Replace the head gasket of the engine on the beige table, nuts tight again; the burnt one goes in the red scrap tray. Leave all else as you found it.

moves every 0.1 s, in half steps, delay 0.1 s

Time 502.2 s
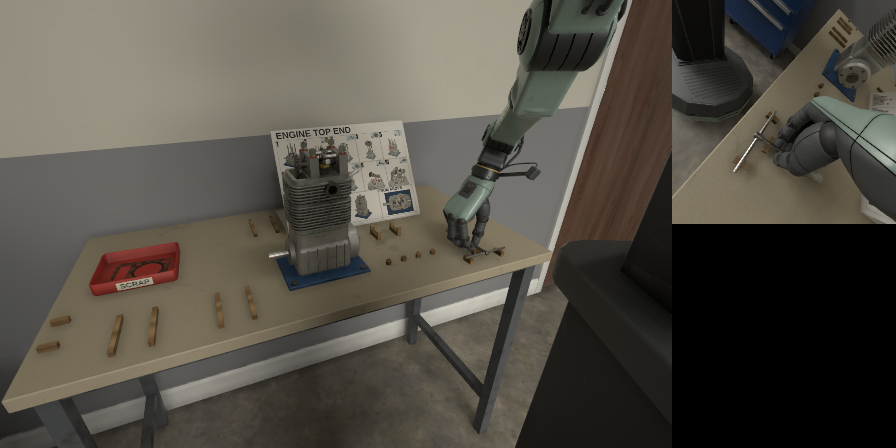C527 R587610440525596511412528462004t520545648i530568649m508568650r487550569e580495383

hold
Rt500499500i500501500m499501500
Rt500499500i500502500m500501500
Rt500497500i500504500m500503500
Rt500501500i500501501m500499500r500499509
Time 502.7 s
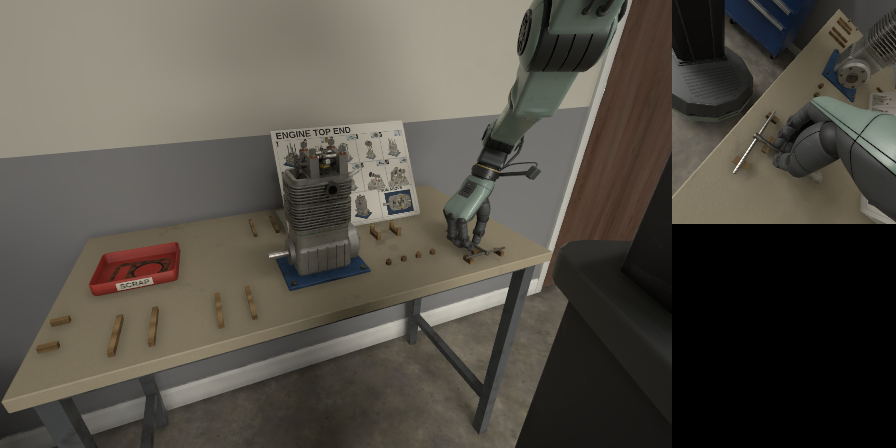C527 R587609440525596511412528462008t520542649i530570649m508570650r487550570e580495383

Rt500505500i500497501m500495500r500499510
Rm500495500
Rt500501500i500494500m500498500
Rt500502499i500497499
Rt500508497i500496498m500496498r500500499
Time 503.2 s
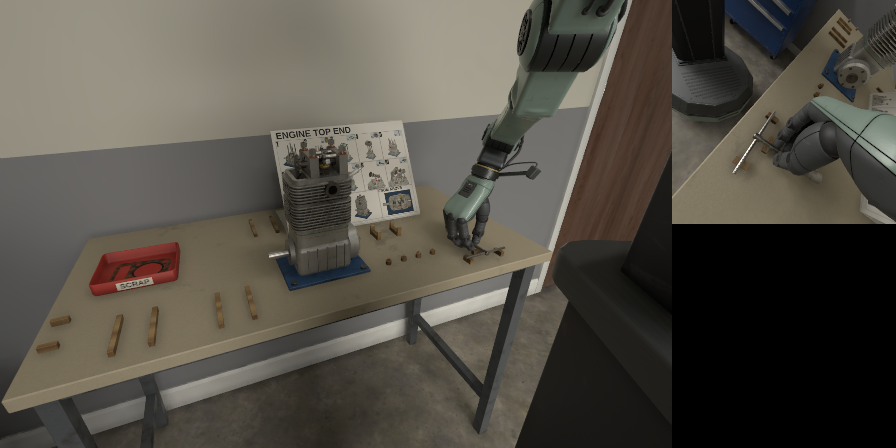C527 R587609440525596511412528462006t519543649i531568651m508568650r487549580e580495383

Rt501515496i499495498m500494497r500500496
R500500500t502518494i499493497m500492496
Rr500500496
Rr500500497
Ri498492497r500500497
